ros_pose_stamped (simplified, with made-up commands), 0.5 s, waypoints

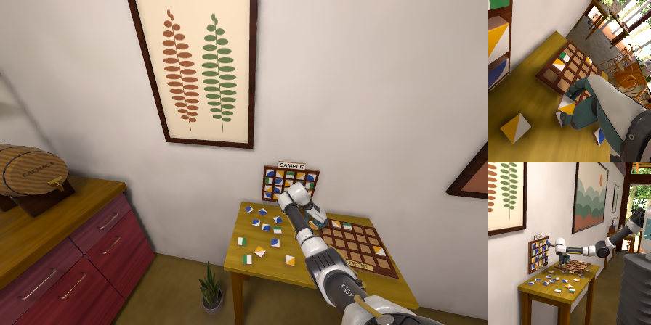R 404 -571 64, 0 1 -100, -62 -79 -1, 33, tips 15 24 124, 24 71 125, 7 72 125, -10 42 56, -22 42 51. Base. Camera 74 -45 730, 77 -37 -52, -43 -90 0
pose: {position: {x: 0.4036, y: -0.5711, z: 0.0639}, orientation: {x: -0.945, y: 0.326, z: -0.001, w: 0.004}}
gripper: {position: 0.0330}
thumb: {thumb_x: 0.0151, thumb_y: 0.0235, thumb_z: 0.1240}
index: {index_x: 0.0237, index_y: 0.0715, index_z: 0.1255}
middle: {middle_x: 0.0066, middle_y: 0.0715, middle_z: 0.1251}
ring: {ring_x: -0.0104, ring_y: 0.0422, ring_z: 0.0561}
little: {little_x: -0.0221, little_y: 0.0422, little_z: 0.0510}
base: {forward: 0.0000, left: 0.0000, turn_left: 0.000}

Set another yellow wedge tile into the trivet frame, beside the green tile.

pose: {position: {x: 0.3334, y: -0.6844, z: 0.0621}, orientation: {x: -0.939, y: 0.344, z: -0.003, w: 0.002}}
gripper: {position: 0.0185}
thumb: {thumb_x: 0.0162, thumb_y: 0.0360, thumb_z: 0.1212}
index: {index_x: 0.0228, index_y: 0.0641, index_z: 0.1241}
middle: {middle_x: 0.0062, middle_y: 0.0652, middle_z: 0.1228}
ring: {ring_x: -0.0106, ring_y: 0.0425, ring_z: 0.0560}
little: {little_x: -0.0217, little_y: 0.0422, little_z: 0.0508}
base: {forward: -0.0001, left: 0.0000, turn_left: 0.000}
